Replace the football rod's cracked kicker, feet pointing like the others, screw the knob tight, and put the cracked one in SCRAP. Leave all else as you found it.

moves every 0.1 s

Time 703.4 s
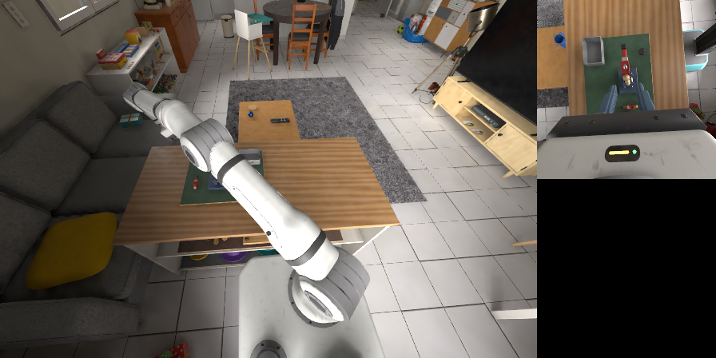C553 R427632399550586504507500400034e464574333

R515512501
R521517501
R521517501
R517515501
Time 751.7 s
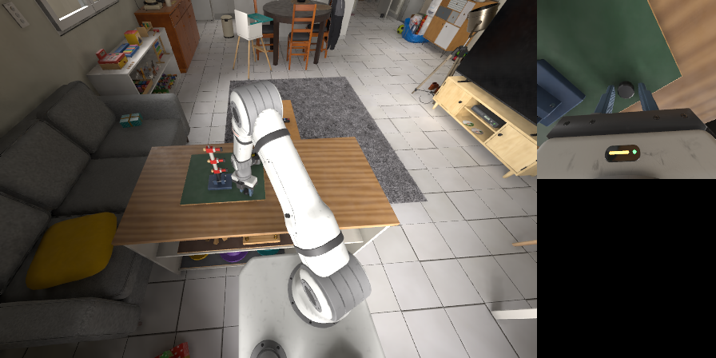C553 R472700383500600500589500454038e492559344

hold
R500500500
hold
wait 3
R500494500
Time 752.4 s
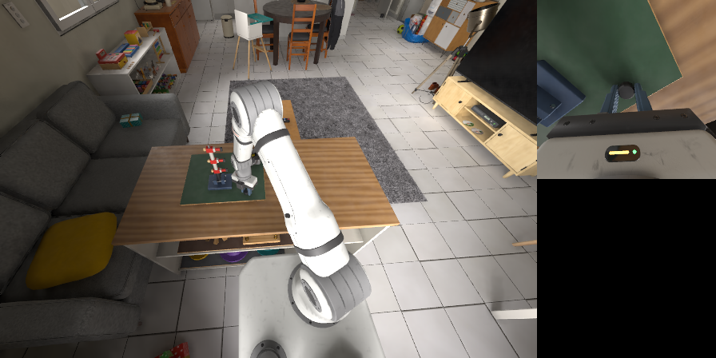C553 R472700383500600500589500454028e492559345

R500486500
R499474500
R497463500
R495455502
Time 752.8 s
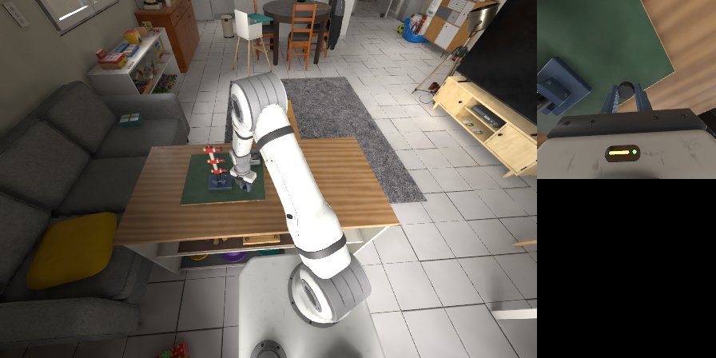C553 R472692383500600500589500454028e494552340

R494450503
R493448504
R492448503
R492449503
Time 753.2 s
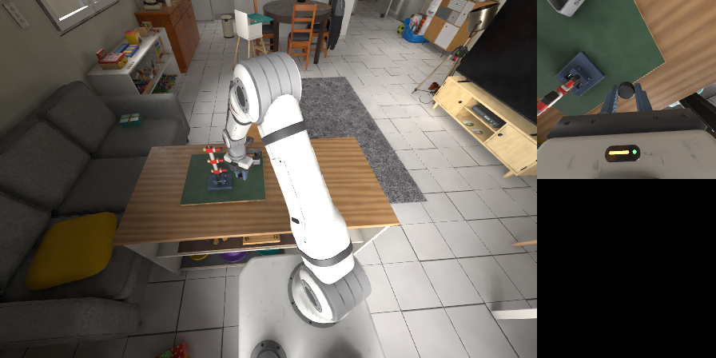C553 R469667385500600500589500454028e498540330

R492449504
R492449504500499500500
R489450505500496501500
R483453508500490500500
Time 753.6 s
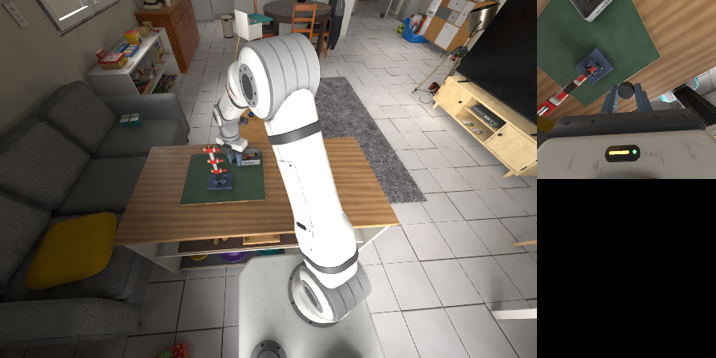C553 R466648386500600500589500455028e502532321

R476458511500483500500
R467468515500473500500
R461478518500465500500
R461488519500464500500
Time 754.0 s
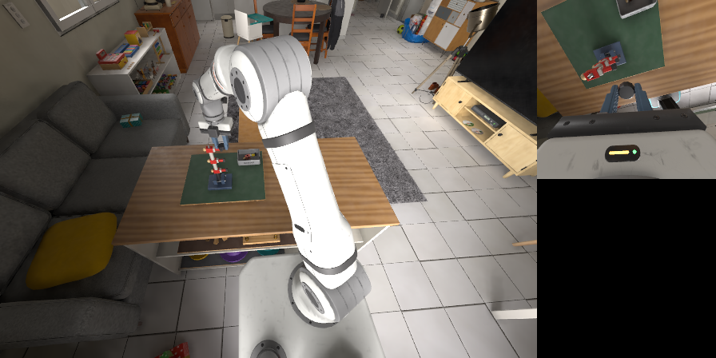C553 R452631393500600500600500493028e497534322

R464495517500467501500
R472499513500472501500
R479501510500479500500
R487505506500487500500
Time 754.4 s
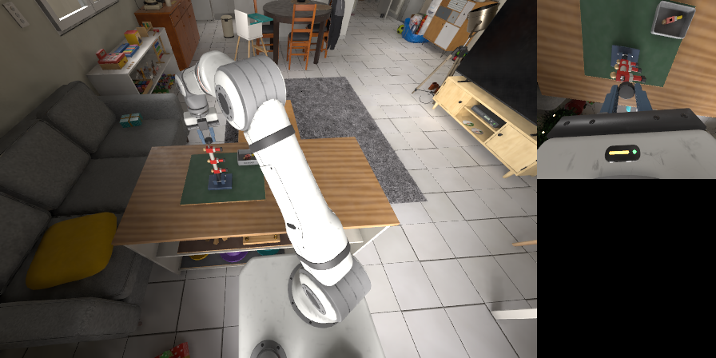C553 R440629399500600500595500531028e490542327

R494508503500494501500
R499506501
hold
hold
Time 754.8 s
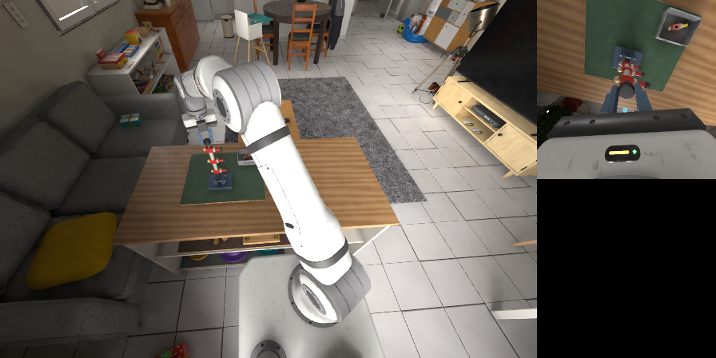C553 R438632400500600499592501539028e489544329

R500503499
R500506499
R500508500
R500508500
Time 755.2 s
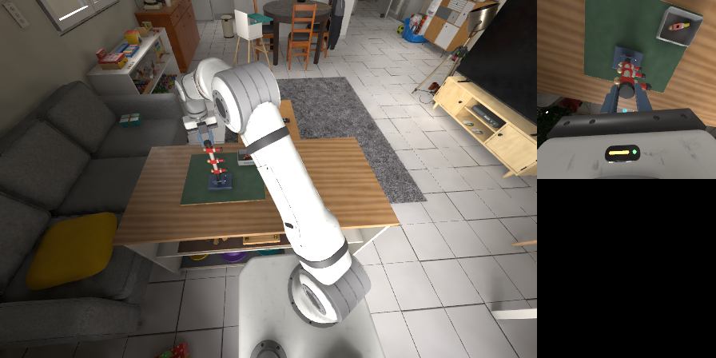C553 R438634400500600500592500539028e489544329

R500507500
R500505500
hold
R500502500500500500500
hold
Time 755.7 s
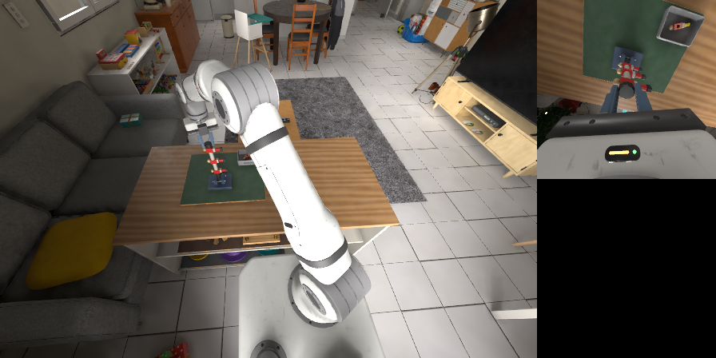C553 R438636400500600500592500539028e488545329

hold
R500502500500511500500
R500502500500525500500
R500502500500540500500
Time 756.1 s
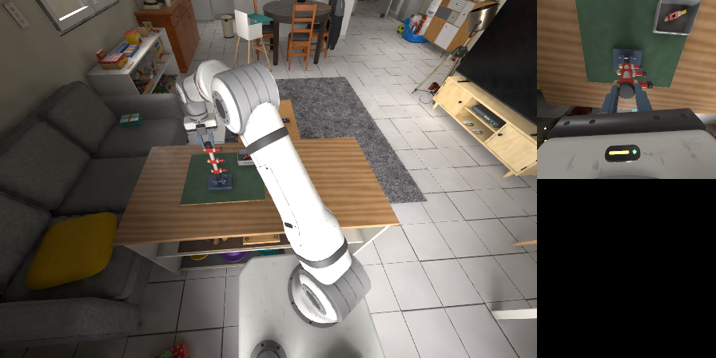C553 R438636400500600500597500523028e488545329

R500502500500550500500
R500502500500555500500
R500502500500557500500
R500502500499557500500
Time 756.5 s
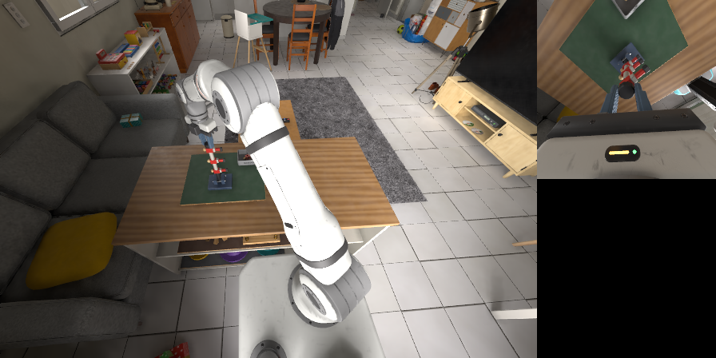C553 R438636400500600500579501439028e488544329

R501502500499557500500
R501502500499557500500
R501502500499557500500
R501502500499557500500
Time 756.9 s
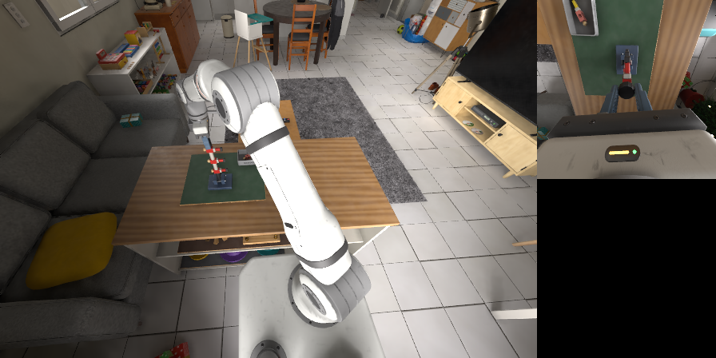C553 R438636400500600501508501400028e488544329

R501502500499557500500
R501502500499556500500
R501502500499556500500
R501502499499557500500
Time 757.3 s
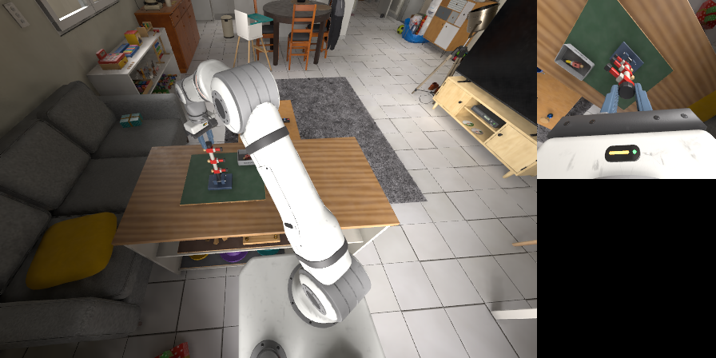C553 R438636400500600501432501427028e488544329

R501502499499557500500
R501502499499557501500
R501502499499557501500
R501502499499557501500
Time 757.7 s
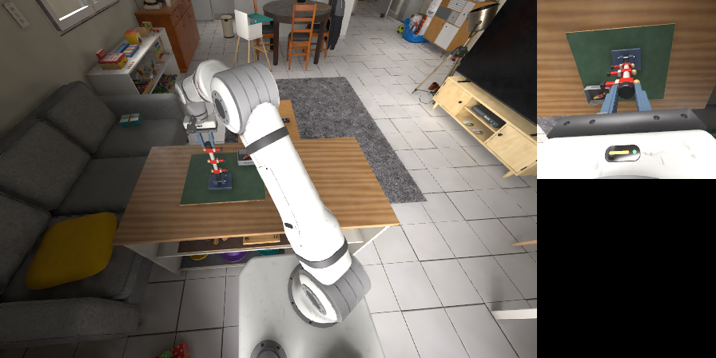C553 R438636400501600501400501502028e488544329

R501502499499557501500
R500502499499557501500
R500502499499557501500
R500502499499557501500
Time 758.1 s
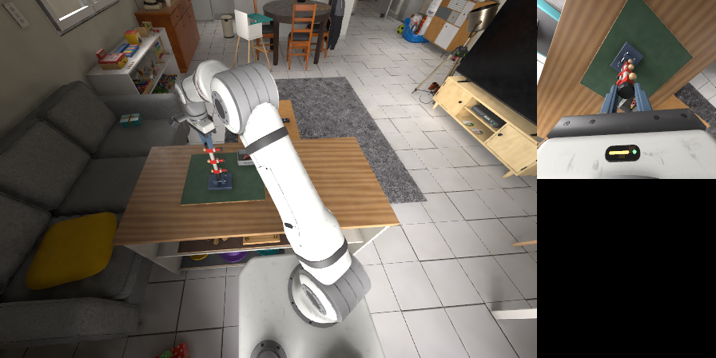C553 R438636400501600500427500568028e488545329

R500502499499557501500
R500502499500557501500
R500502499500556500500
R500502499499556500500
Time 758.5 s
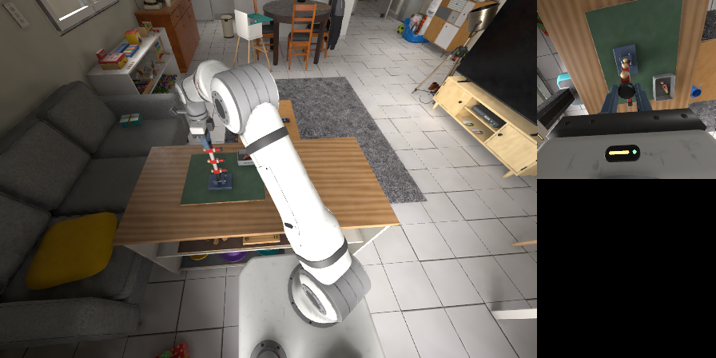C553 R438636400500600500512500599028e488545329

R500502499499555500500
R500502499500546500500
R500502499500533500510
R500502499499518500509
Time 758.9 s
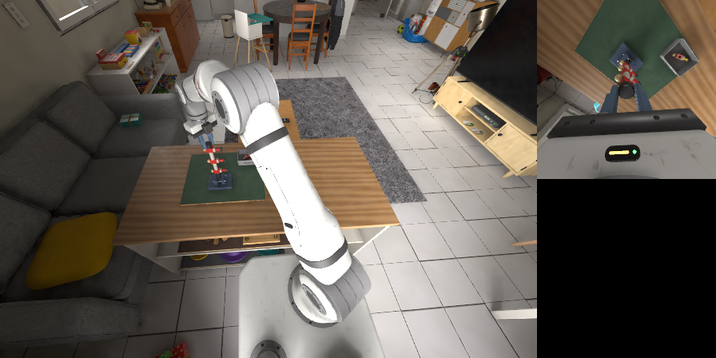C553 R438636400500600500565500576028e488545329

hold
hold
R500499500500499500500
R500499500500489500500
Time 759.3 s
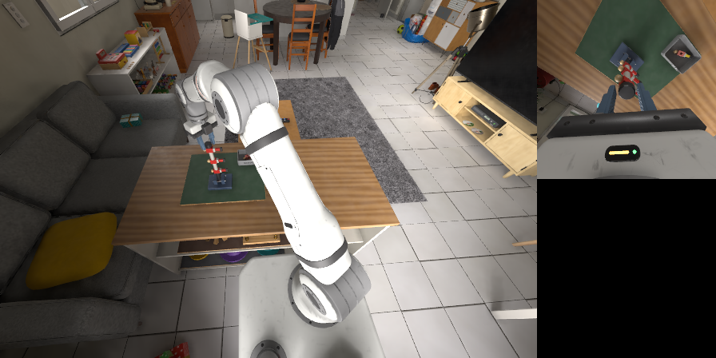C553 R438636400500600500566500575037e488545329

R500500500500476500500
R500500500500462501500
R500500500500451501500
R501499500501446500500
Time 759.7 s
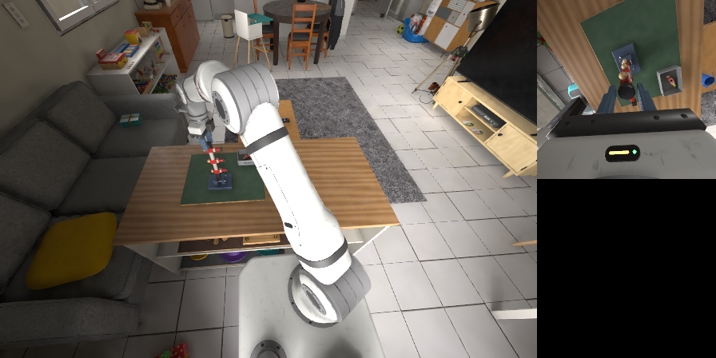C553 R438636400500600500510500600037e488545329

R500500500501445500500
R500499500500445500500
R500500500500444500500
R500500500500444500500
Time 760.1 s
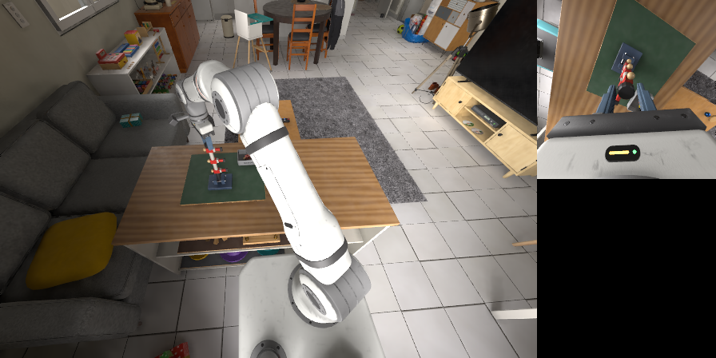C553 R438636400500600500433500574037e488545329

R500500499500445500500
R500499499500445500500
R500499500500445500500
R500500500500445500500
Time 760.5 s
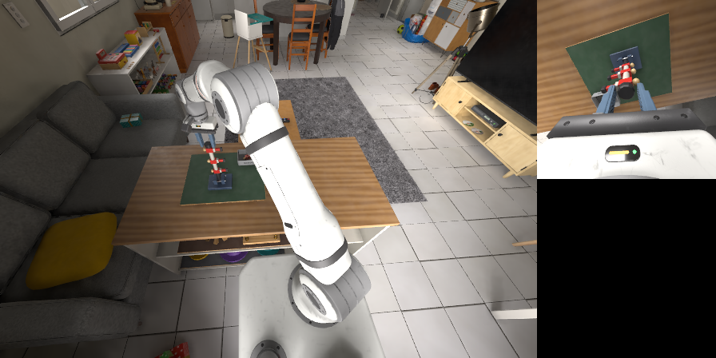C553 R438636400500600500401500512037e488545329

R500500500500445500500
R500500500500445500500
R501499500500445501500
R501500500500444501500
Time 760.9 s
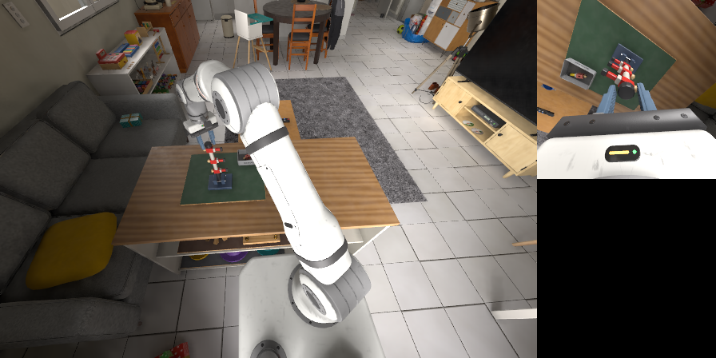C553 R438636400500600500431499428037e488545329

R500500500501444500500
R500500500501445500500
R500499500500445500500
R501499500500445500500
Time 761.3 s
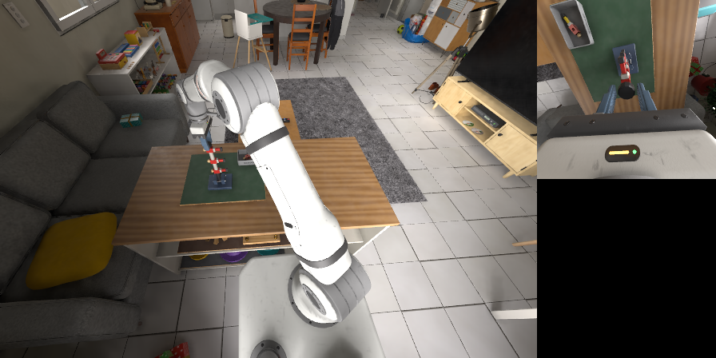C553 R438636400500600500506500400037e488545329

R500500500501445500500
R500500499501445500500
R500499499500444500500
R500499500500444500500
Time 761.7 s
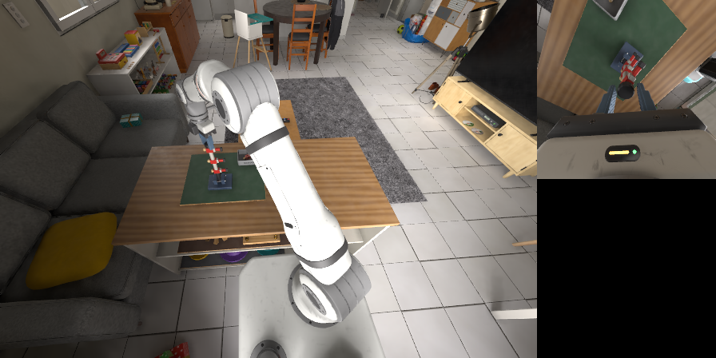C553 R438636400500600500571500430037e488545329

R500500500500445500500
R500500500500445500500
R500500500500447500500
R500500500500456501500
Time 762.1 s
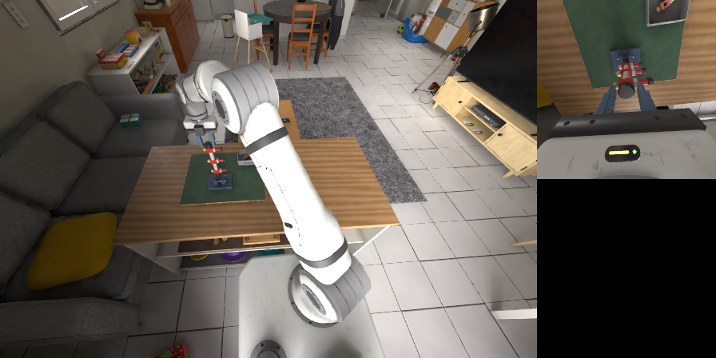C553 R438636400500600500600500503037e488545329

R500500500500468501482
R501499500501479500500
R500500500501487500500
hold
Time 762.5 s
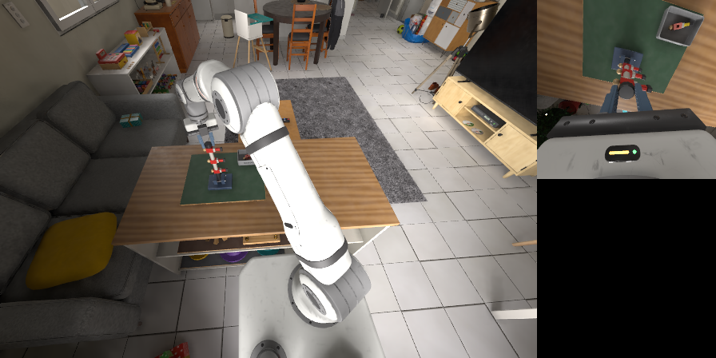C553 R438636400500600500592500539029e488544329

hold
hold
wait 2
R500500500499511500500
R500500500499525500500
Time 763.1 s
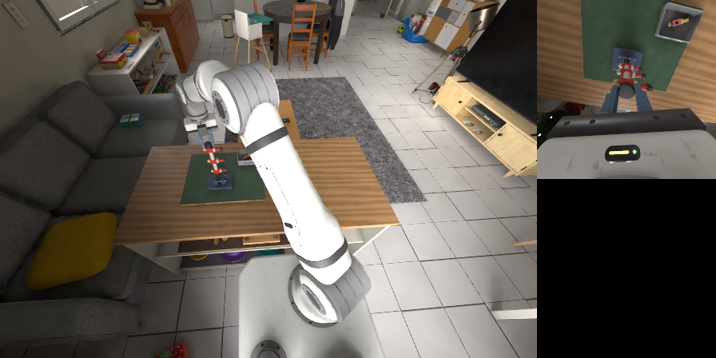C553 R438636400500600500594500533028e488545329

R500500500500539500500
R500500500500550500500
R500500500499555500500
R500500500499556500500
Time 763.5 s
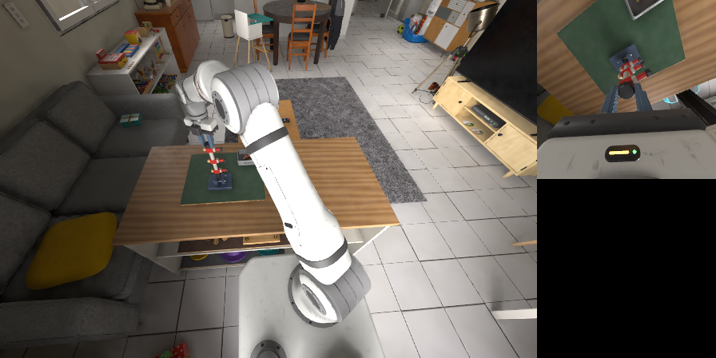C553 R438636400500600500590500456028e488545329

R500500500500556500500
R501500500500556500500
R501500500500556500500
R500500500499556500500
